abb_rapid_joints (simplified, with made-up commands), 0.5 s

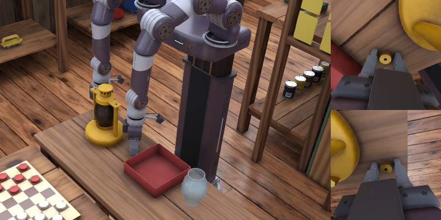R joints -13 57 46 77 21 0 -8, 370 -119 812, 0 0 -100, 0 -100 0, 39. L joints -9 62 39 72 0 7 -37, 412 136 812, 0 0 -100, -72 -69 0, 40. Torso joints 867. Base. Camera 1351 1140 1983, -60 -55 -58, -71 70 8
T_ROB_R: MoveAbsJ [-12.7,57.4,45.6,76.9,21.2,-0.2,-8.4], v10, fine, tool0;
T_ROB_R: g_MoveTo 39.4;
T_ROB_L: MoveAbsJ [-8.6,61.8,39.3,72.2,-0.3,6.6,-37.4], v10, fine, tool0;
T_ROB_L: g_MoveTo 40.1;
Set_torso [867.2];
Set_base [0.0,0.0,0.0];

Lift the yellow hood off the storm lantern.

T_ROB_R: MoveAbsJ [-12.7,49.5,39.2,91.2,21.1,-0.2,-8.3], v150, fine, tool0;
T_ROB_R: g_MoveTo 72.4;
T_ROB_L: MoveAbsJ [-8.2,50.8,40.3,80.5,0.0,8.3,-31.2], v150, fine, tool0;
T_ROB_L: g_MoveTo 76.6;
Set_base [0.1,-0.1,0.0];
